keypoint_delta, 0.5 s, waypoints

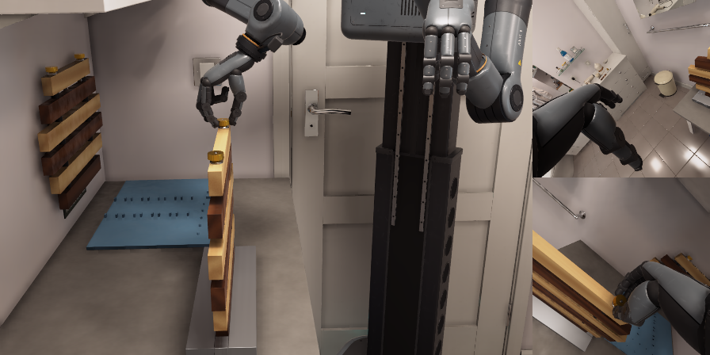R -90 275 1143, 1 100 0, -100 1 -9, 17, tips 14 30 123, 25 64 124, 6 64 124, -13 40 65. L 263 163 917, 0 100 0, 23 0 97, 96, tips 17 13 122, 29 -106 123, 6 -107 125, -18 -107 121. Camera 627, -1 33 94, 100 2 0

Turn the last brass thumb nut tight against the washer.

R500500501484500492514500507t507525491i499487495m500488494r500500494 L500500501
